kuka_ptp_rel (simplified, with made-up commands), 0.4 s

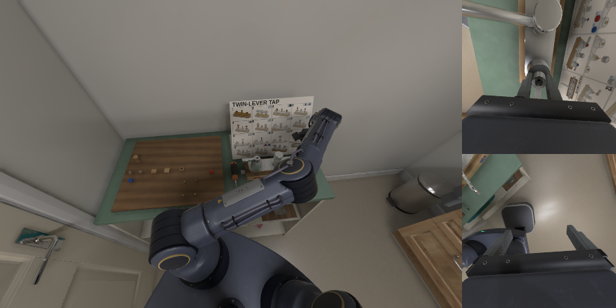R joints 28 -6 23 82 -18 101 -9, 331 -351 1286, 0 0 -100, 0 -100 0, 110. L joints -46 88 -77 39 52 86 132, 608 -57 978, 3 12 -99, 85 52 9, 26. Torso joints 576. Base. Head 25 52. Camera 41 30 1583, 56 27 -78, 43 -90 0

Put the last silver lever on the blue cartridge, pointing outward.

R: PTP_REL {A1 -0.02, A2 -0.01, A3 0.03, A4 0.01, A5 -0.01, A6 0.01, A7 0.05}
L: PTP_REL {A1 0.18, A2 -0.08, A3 0.06, A4 0.09, A5 -0.09, A6 -0.11, A7 -0.23}
L: GRIP(0.0)
